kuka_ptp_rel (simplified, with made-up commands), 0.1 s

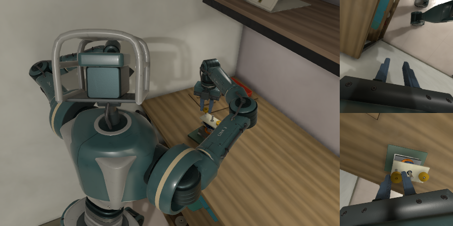R joints 99 5 -96 61 -79 89 -140, 542 3 165, 0 0 -100, 26 -96 0, 26. L joints 91 79 -70 126 103 -107 -52, 330 330 221, 0 0 -100, -99 17 0, 32. Torso joints 372. Base. Camera -341 -491 930, 62 49 -62, 62 -78 1

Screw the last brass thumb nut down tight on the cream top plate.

R: PTP_REL {A1 -0.08, A2 -0.02, A3 -0.05, A4 0.00, A5 -0.05, A6 -0.10, A7 0.01}
R: GRIP(16.4)
